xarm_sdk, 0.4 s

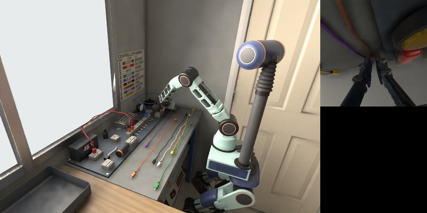R 484 -362 28, -5 -82 -57, 100 -6 0, 12. Base. Camera 47 1017 678, 35 -85 -40, -92 -39 3
arm.set_servo_cartesian([484.4, -362.2, 28.0, -179.8, 55.4, 86.5])
arm.set_gripper_position(72)
base.move(0.0, 0.0, 0.0)

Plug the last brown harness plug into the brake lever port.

arm.set_servo_cartesian([487.0, -335.0, 83.5, -180.9, 48.4, 82.8])
arm.set_gripper_position(0)
base.move(-0.1, 0.1, 0.0)
